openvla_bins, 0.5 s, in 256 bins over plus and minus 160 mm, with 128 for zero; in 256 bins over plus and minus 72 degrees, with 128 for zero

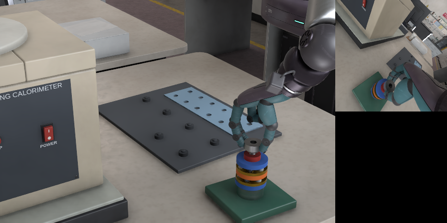R 158 57 1037, 0 91 42, -76 -27 59, 27, tips 14 23 124, 23 64 125, 6 66 125, -10 40 61, -21 40 55. Base. Camera 631, -1 -90 -43

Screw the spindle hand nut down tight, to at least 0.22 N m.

128 129 128 128 146 137 90 127 114 130 128 136 129 129 139 131 128 128 129 128 128 128 128 128 128
